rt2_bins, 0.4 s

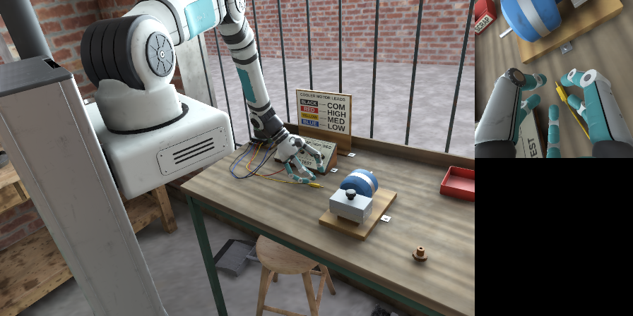R 572 129 55, 26 -61 -75, -30 69 -66, 48, tips 0 -32 147, 30 -10 146, 19 26 146, -19 26 146, -30 -10 147. Base. Camera -92 -560 663, 43 77 -48, 82 -56 -15

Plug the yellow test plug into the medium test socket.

0 127 127 121 128 128 126 178 128 128 128 128 128 128 128 128 128 128 128 128 129 128 128 128 128 128
